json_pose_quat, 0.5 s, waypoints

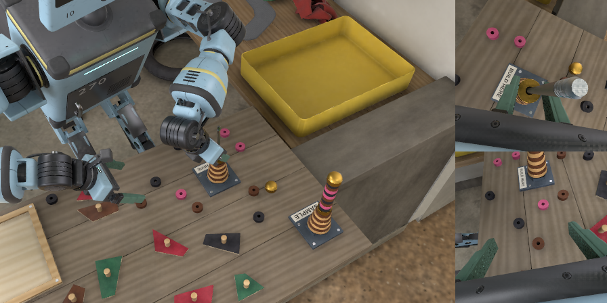R 450 -159 117, 12 70 -71, 99 -16 0, 110. L 534 71 119, -1 56 -83, 100 2 0, 35. Base. Camera 1081 -413 1033, -46 43 -78, 67 74 1
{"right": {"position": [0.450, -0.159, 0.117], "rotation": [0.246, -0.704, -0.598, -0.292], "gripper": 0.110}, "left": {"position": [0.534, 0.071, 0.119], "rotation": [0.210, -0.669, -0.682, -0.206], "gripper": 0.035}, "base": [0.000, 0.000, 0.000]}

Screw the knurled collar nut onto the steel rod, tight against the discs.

{"right": {"position": [0.451, -0.159, 0.117]}, "left": {"position": [0.538, 0.070, 0.117], "rotation": [0.099, -0.905, -0.310, -0.275], "gripper": 0.025}}
